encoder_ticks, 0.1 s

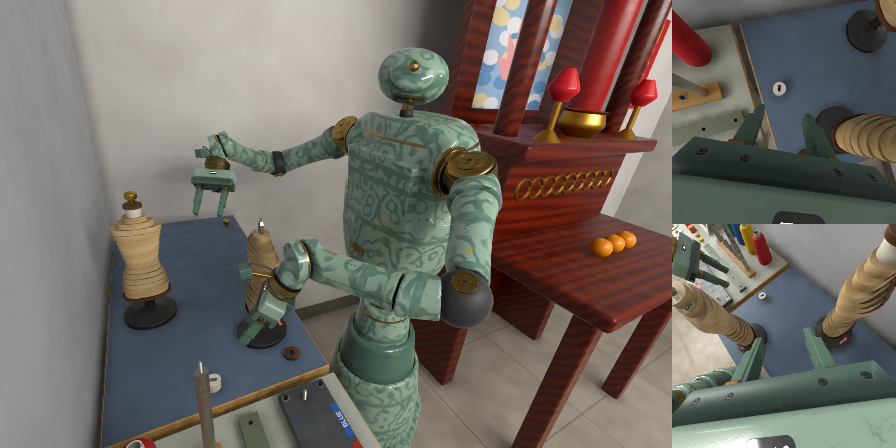R joints 45 50 -30 107 107 -85 3, 517 -212 1098, 37 60 -71, 85 -53 0, 54. L joints 64 42 -77 105 69 -72 55, 524 136 969, 45 -27 -85, -51 -86 0, 52. Torso joints 404. Base. Camera 696 691 1485, -51 -76 -42, -85 52 8
2562,2616,1703,3260,3260,1078,2079,54,2778,2529,1174,3248,2837,1224,2677,52,404,0,0,2048

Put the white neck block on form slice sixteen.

2498,2628,1759,3238,3218,1151,2041,54,2745,2445,1161,3121,2787,1249,2693,52,404,0,0,2048
